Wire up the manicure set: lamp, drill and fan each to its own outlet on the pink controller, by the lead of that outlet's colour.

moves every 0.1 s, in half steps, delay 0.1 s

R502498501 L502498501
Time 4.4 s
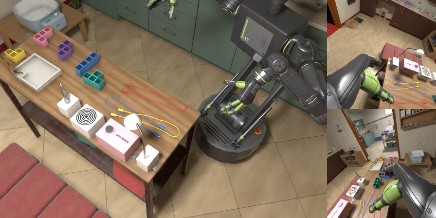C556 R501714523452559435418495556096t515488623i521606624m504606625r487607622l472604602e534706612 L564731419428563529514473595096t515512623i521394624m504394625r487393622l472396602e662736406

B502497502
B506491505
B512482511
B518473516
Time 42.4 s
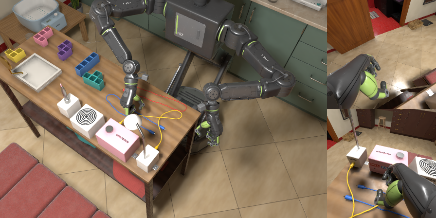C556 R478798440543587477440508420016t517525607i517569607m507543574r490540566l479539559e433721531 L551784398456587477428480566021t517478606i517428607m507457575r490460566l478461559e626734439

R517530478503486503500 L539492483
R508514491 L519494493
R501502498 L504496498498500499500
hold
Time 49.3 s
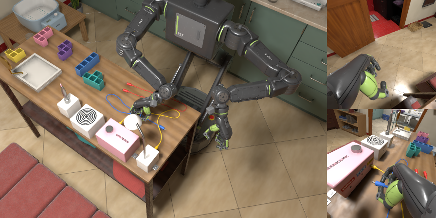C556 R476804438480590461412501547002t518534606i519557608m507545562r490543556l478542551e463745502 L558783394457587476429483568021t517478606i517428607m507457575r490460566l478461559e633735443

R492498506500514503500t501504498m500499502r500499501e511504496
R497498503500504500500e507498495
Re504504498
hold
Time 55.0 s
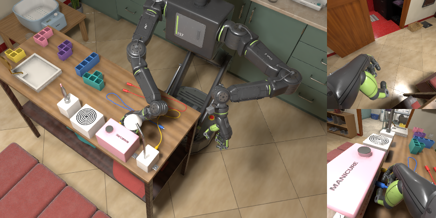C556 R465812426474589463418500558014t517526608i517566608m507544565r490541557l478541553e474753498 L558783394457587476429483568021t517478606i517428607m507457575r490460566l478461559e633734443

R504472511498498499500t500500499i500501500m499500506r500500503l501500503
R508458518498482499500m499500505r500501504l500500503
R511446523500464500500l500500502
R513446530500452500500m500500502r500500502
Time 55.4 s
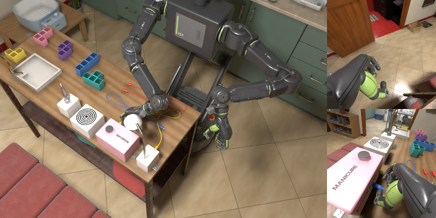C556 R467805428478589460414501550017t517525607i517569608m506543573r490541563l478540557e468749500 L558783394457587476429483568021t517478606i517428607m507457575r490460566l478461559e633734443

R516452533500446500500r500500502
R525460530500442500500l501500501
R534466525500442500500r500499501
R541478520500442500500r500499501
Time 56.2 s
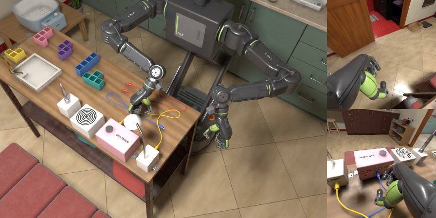C556 R482795438514589456405500469017t517525607i517569608m506544574r490540566l479539560e444737515 L558783394457587476429483568021t517478606i517428607m507457575r490460566l478461559e634734443

R536528526501444498500
R531528525500448500500
R528524522498452499500
R522518517498462499500
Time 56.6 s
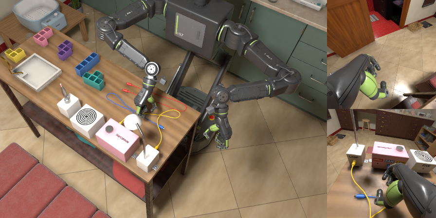C556 R490801443530589465425500434017t517525607i517569608m506544574r490540566l479539560e438738522 L558783394457587476429483568021t517478606i517428607m507457575r490460566l478461559e634734443

R516510512498474499500
R509506508500486500500
R502500504
hold
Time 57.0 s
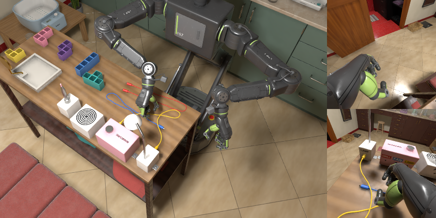C556 R494804445536589471437500423017t517525607i517569608m506544574r490540566l479539560e435739525 L558783394457587476429483568021t517478606i517428607m507457575r490460566l478461559e634734443

hold
hold
R500502500500492500500
R501508498500482500500
R503512497500472500500
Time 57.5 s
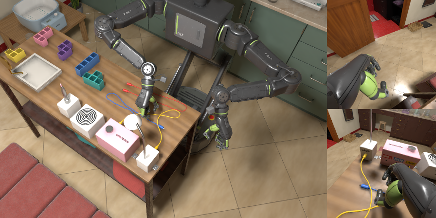C556 R494804445537589472440500420017t517525607i517569608m506544574r490540566l479539560e435739526 L558783394457587476429483568021t517478606i517428607m507457575r490460566l478461559e634734443

R503516497500466500500
R504518495498462499500
R505516494498462499500
R504518495500462500500
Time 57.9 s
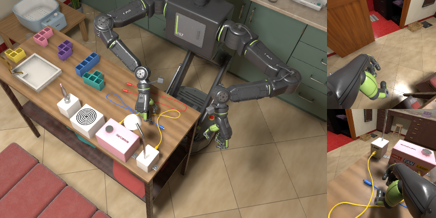C556 R495808444543589482462500407017t517525607i517569608m506544574r490540566l479539560e434738527 L558783394457587476429483568021t517478606i517428607m507457575r490460566l478461559e634734443

R504518495500460500500
R504518495500462500500
R505516497500462500500
R505516497498462499500
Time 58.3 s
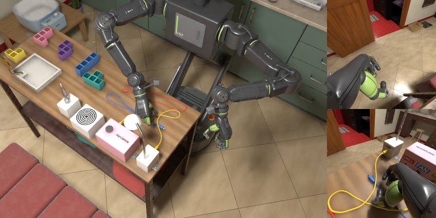C556 R496813443546589496490501400017t517525607i517569608m506544574r490540566l479539560e437732523 L558783394457587476429483568021t517478606i517428607m507457575r490460566l478461559e634734443

R502514491497464500500e581430435
R501514493497472500500e555478455
R502518501500480500500e523512477
R499520504500490500500e504520493
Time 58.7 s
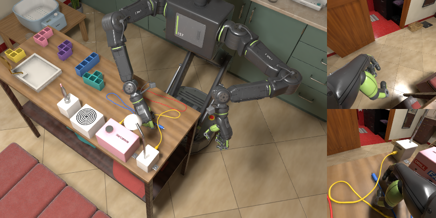C556 R497816441546589505512499401017t517525607i517569608m506544574r490540566l479539560e451720511 L558783394457587476428483568021t517478606i517428607m507457575r490460566l478461559e634735443

R502518504e501518496
R508510499e507512492
R514500493e512506489
R515494492500504500500e509502492
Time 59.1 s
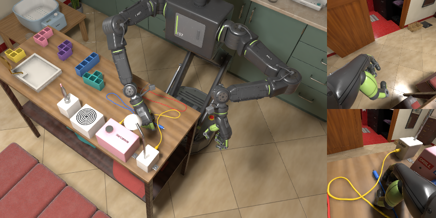C556 R498820441546589507517499401017t517525607i517569608m506544574r490540566l479539560e451724510 L558783394457587476429483568021t517478606i517428607m507457575r490460566l478461559e633735443

R514492493500508500500e501502498
R514492493500518500500
R512496495500528500500
R512500495500534500500
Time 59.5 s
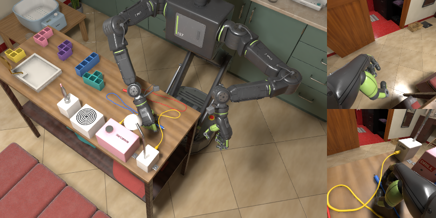C556 R501819439546589504510500401017t517525607i517569608m506544574r490540566l479539560e451725510 L558783394457587476429483568021t517478606i517428607m507457575r490460566l478461559e634734443

R511502496500536500500e455580533
R508506499500538500500e464590535
R506508500500538500500
R505502497500538500500
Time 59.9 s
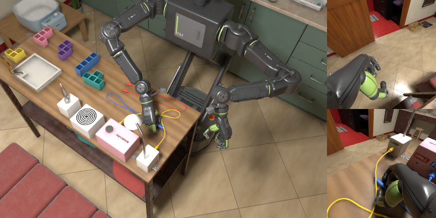C556 R503820437545589491480500402017t517525607i517569608m506544574r490540566l479539560e443740517 L558783394457587476429483568021t517478606i517428607m507457575r490460566l478461559e634735443

R506504500500538500500
R506502500497536500500
R504502501500532500500
R503500503500526500500
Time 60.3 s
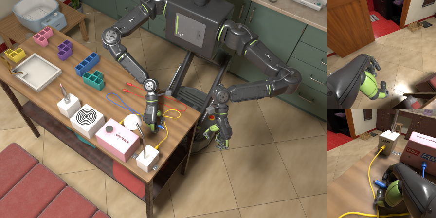C556 R504821436541589479454500411017t517525606i517569608m506544574r490540566l479539560e443750518 L558783394457587476429483568021t517478606i517428607m507457575r490460566l478461559e634734443

R502498504500520500500
hold
hold
R499500502499500502500
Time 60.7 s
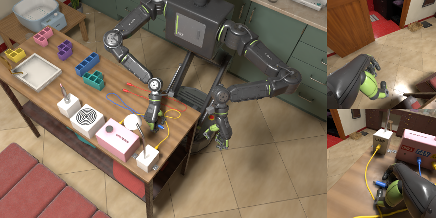C556 R504821436539589475444501417017t517525606i517569608m506544574r490540566l479539560e445753517 L558783394457587476429483568021t517478606i517428607m507457575r490460566l478461559e634734443

hold
R500498503
Rt500505500i500495500
hold
Ri501495500
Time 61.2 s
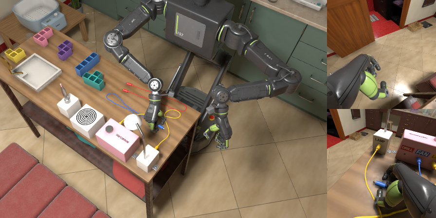C556 R504821436538589474444500417016t517525606i517568608m506544574r490540566l479539560e445754517 L558783394457587476429483568021t517478606i517428607m507457575r490460566l478461559e633734443

Ri501495500
Rt500501500i501495500
Rt500502500i500495500
Rt500503500i500495500
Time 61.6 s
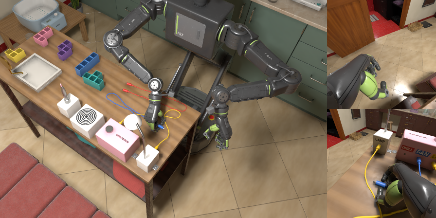C556 R504821436538589474444500417008t517530606i518562608m506544574r490540566l479539560e445754517 L558783394457587476429483568021t517478606i517428607m507457575r490460566l478461559e633734443

Rt500504500i500495500
Rt500504500i501495500
Rt500501499i500498499
Rt500504498i501494497m500500498r500500498l500501498
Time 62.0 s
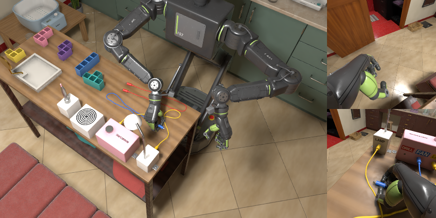C556 R504821436538589474444500417003t517532607i518558609m506544574r490540566l479539560e445754517 L558783394457587476429483568021t517478606i517428607m507457575r490460566l478461559e633734443

Rt501508496i502491495m500500497r500500497l501500497
Rt501507497i502493496m500500497
Rt501504498i501495497m500500497r500500497l501501497
Ri500495498m500500497r500500497l501500497
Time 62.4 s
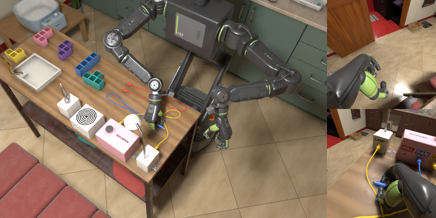C556 R504821436538589474444500417002t517533606i519557608m506544572r490540564l479539558e445754517 L558783394457587476429483568021t517478606i517428607m507457575r490460566l478461559e633734443

Rm500500497
Rm500500497r500500497l500500498
hold
Ri501494497m500500497r500501498
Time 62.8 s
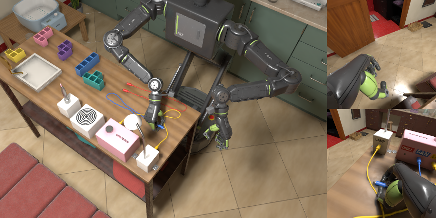C556 R504821436538589474444500417002t518534606i518557609m506544568r490540560l479539554e445754517 L558783394457587476429483568021t517478606i517428607m507457575r490460566l478461559e633734443

Rm500501498l500501499
R500494503
R500486503m500501499r499501499l500501499
R497460503501506498500
R495426503501514498500
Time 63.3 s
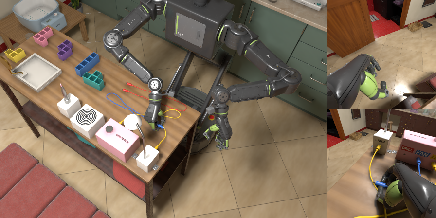C556 R504821436538589474444500417002t518534606i518557609m506544565r490541558l479540553e445753517 L558783394457587476429483568021t517478606i517428607m507457575r490460566l478461559e633734443

R479412511503526497500t500504498r500501499
R456422523505540494500
R434440533507552492500t500505497i501493496m500500499r500501499l500501499e481466515
R420460539507556492500t500506497i501492496r500501499e479474521
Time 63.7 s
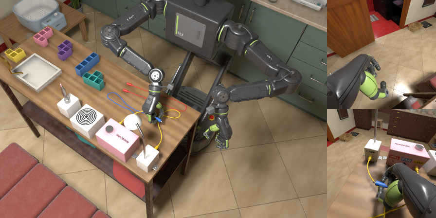C556 R500805438535589469430503429002t518534606i518557609m506545564r490542557l478541552e442745518 L558783394457587476429483568021t517478606i517428607m507457575r490460566l478461559e634734443

R414474544507556492500t501507497i502491495
R409482546507556492500t501508497i502490495m500500499r500501499l500500499
R408488544505556491500t501509496i502490494
R408494544502556491500
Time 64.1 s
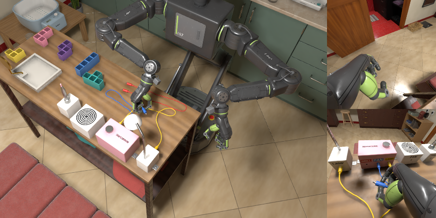C556 R482798446526588461408511463002t518534606i519557609m506545563r490543557l478542551e436741525 L558783394457587476429483568021t517478606i517428607m507457575r490460566l478461559e633734443

R408498544502556491500
R411502544502556491500
R411506544502556491500t501507496i502491495
R412512543499556492500t501506497i502492496
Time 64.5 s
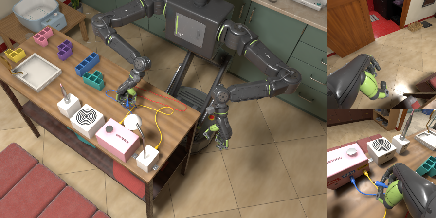C556 R464797454516588455401517499002t518534606i518557609m506545563r490543556l478542551e431742533 L558783394457587476429483568021t517478606i517428607m507457575r490460566l478461559e634734443

R418518539498554490500t500504498i501495497
R424522537498550493500
R438522531500540494500m500500501r500500501l501500501
R453516523498530496500
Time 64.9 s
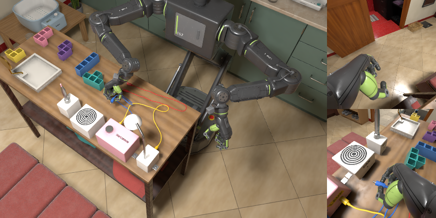C556 R443802463501587450412524541002t518534606i519557609m506545563r490543556l478542551e427745540 L558783394457587476429483568021t517478606i517428607m507457575r490460566l478461559e634734443

R471510515497518497500
R488504508500508500500
hold
R502498501500500500500
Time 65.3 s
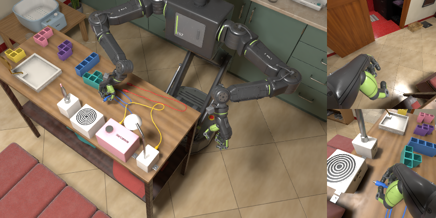C556 R436804466495586450420527554002t518534606i518557609m506545564r490543557l479542552e427746543 L558783394457587476429483568021t517478606i517428607m507457575r490460566l478461559e634734443

hold
hold
hold
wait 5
R495504496
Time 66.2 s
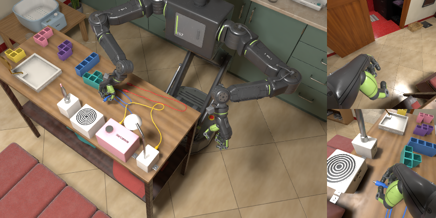C556 R436804466495587450420527554002t518534606i518557609m506545564r490543557l479542552e427746543 L558783394457587476429483568021t517478606i517428607m507457575r490460566l478461559e634734443

R489510491
R485518484499498502500
R480522477
R479524476
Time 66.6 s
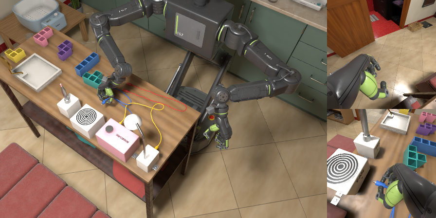C556 R434807463495586450420526554002t518534606i518557609m506545564r490543557l479542552e427747542 L558783394457587476429483568021t517478606i517428607m507457575r490460566l478461559e634734443

R480520477497500500500i501493497
R483516480i501494497r500499500
R486510485
R489504491m500500501
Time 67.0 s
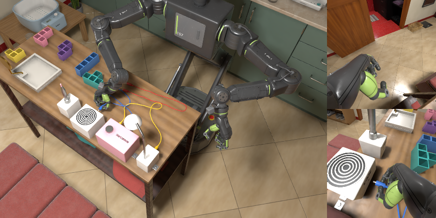C556 R430812458495586449420527553002t518534606i518557609m506545564r490543557l479542552e429750539 L558783394457587476429483568021t517478606i517428607m507457575r490460566l478461559e634734443

R492500493
R495498496
R497498497
R495498496
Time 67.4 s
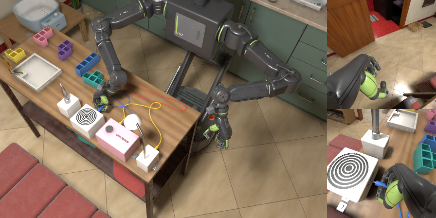C556 R429813455495586449420527553002t518534606i518557609m506545564r490542557l479542552e430750537 L558783394457587476429483568021t517478606i517428607m507457575r490460566l478461559e634734443

R494498495
R495496493
R495496493
R497496495
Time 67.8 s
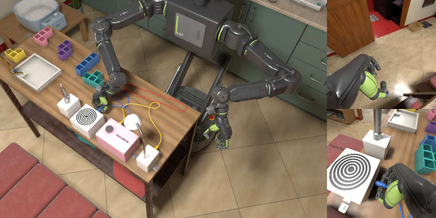C556 R428813454495586449420527553002t518534606i518557609m506545565r490542557l479542552e430750536 L558783394457587476429483568021t517478606i517428607m507457575r490460566l478461559e634734443

Rt500505498i501492496m500500499r500501499
Rt501506498
Rt501507497i502491495l500500499
Ri502490495m500500499
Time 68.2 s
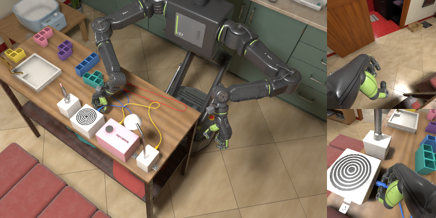C556 R427813454495586449420527553002t517534606i518557609m506545564r490543557l479542552e430750536 L558783394457587476429483568021t517478606i517428607m507457575r490460566l478461559e634734443

Rt501508496i502489494
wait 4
R498496496t502513494i503486491
Rt502516492i504483489
R498496493
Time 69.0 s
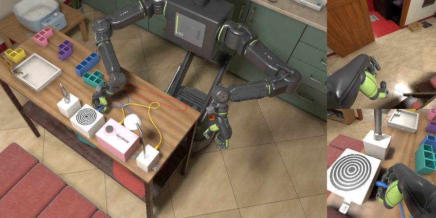C556 R427813454495586449420527553001t517534606i518557608m506545563r490543556l478542551e430750536 L558783394457587476429483568021t517478606i517428607m507457575r490460566l478461559e634734443

R495496490i504482489
R495496488t503516491
R493496486
R492494485
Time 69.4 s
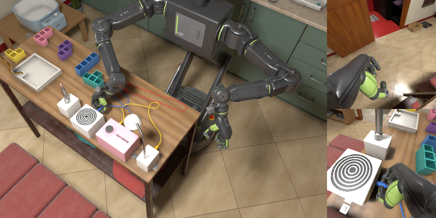C556 R427813453495586449420527553001t517535606i518557608m506545563r490543556l478542551e431750535 L558783394457587476429483568021t517478606i517428607m507457575r490460566l478461559e633734443

R492494485
R493496486
R494494489
hold
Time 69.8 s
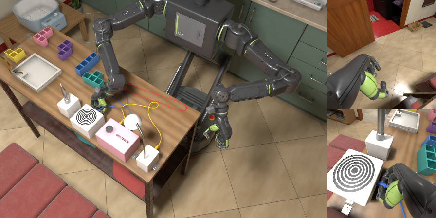C556 R426813452495586449420527553001t517535605i518557609m506545563r490543556l478542551e431750534 L558783394457587476429483568021t517478606i517428607m507457575r490460566l478461559e633734443

hold
hold
R498494496
R502494501
R503496505
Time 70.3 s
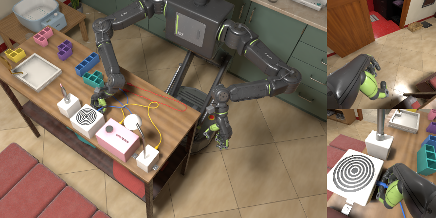C556 R426813452495586449420527553001t517535606i518557609m506545563r490543556l478542551e431750535 L558783394457587476429483568021t517478606i517428607m507457575r490460566l478461559e633735443

R505496507
hold
hold
Rt501512494i503486492
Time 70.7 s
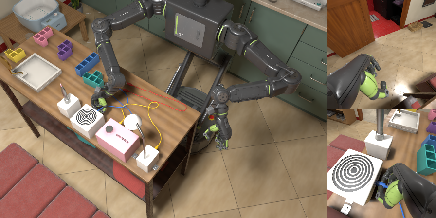C556 R427813453495586449420527553001t519535606i518557609m506545563r490543556l478542551e431750535 L558783394457587476428483568021t517478606i517428607m507457575r490460566l478461559e634734443

R502496501t500504498i501495497 L500496503
R502494501t500499500i500501500
R503492503t500497500i500503500
R502492504t500495500i500504499
R502490504t499489501i499512498m500499505r500498503l500498504
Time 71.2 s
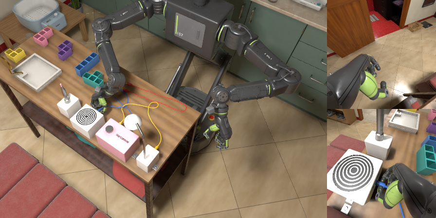C556 R427812453495586449420527553004t519533606i518560610m506545563r490543556l478542551e431750535 L558783394457587476429483568021t517478606i517428607m507457575r490460566l478461559e634734443

R503482505t499493501m500498507r500499503l500499503
R508470512500502500500t499496500i499507499m500498508r500498507l501498506
R519450527503516500500i499501500m500500506
R532434542506532500500i500498500m500501504r500500504l500500503
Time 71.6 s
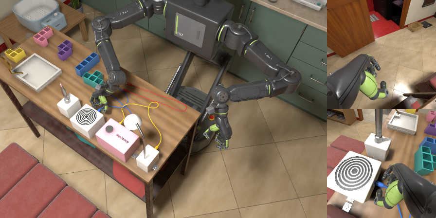C556 R428809454494586449420527553017t518524607i517571608m506543569r490542560l478540554e430748536 L558783394457587476429483568021t517478606i517428607m507457575r490460566l478461559e634734443

R547440549507548501500m500501503r500500502l500500502e510468474
R559460554509558502500i500499500r500500502l500500502e520456456
R571480552511562502500e529454446
R578492547510562501500e536462441
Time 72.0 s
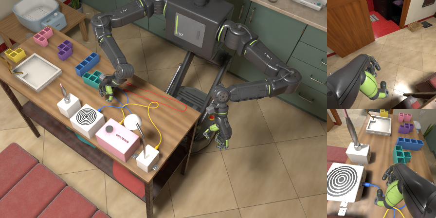C556 R436798464479588457441524577017t517524606i517569608m506544574r490541565l479539558e431741532 L558783394457587476429483568021t517478606i517428607m507457575r490460566l478461559e634735443

R581502544510564501500r500499501e542468441 Le497500500
R581508542510564501500e546470445
R581510542511564502500e548474446
R578512542510562501500e543472458
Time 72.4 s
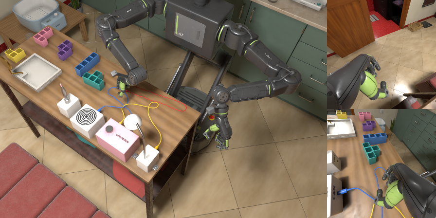C556 R451797473464590474476518595017t517525606i517569608m506544574r490540566l479539559e439733520 L558783394457587476429483568021t517478606i517428607m507457575r490460566l478461559e634735443

R569514542507560501500e531480471
R557518542507554501500e516502485
R541516536506542500500e504516495
R525516530506530500500 Le498500499
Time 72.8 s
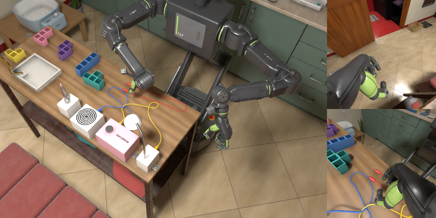C556 R467801483456590500523511597017t517525606i517569608m506544574r490540566l479539559e446730514 L558783394457587476429483568021t517478606i517428607m507457575r490460566l478461559e633735443

R514508518
R505502507501506498500
hold
hold
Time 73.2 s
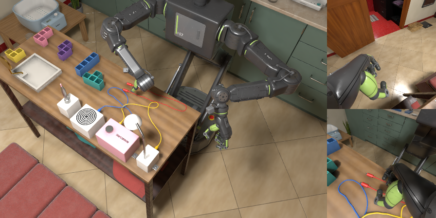C556 R471803487457590509536508593017t517525606i517569608m506544574r490540566l479539559e446732514 L558783394457587476429483568021t517478606i517428607m507457575r490460566l478461559e633735443

R488508508497500500500t500504500i500496500
R474518512496502502500t500503499i501497499r500500499e489488512
R460530518496506502500t500504500i500497500r499500500e485496514
R453538520494508500500t500502499i500498499m500500499r500500499e477508523
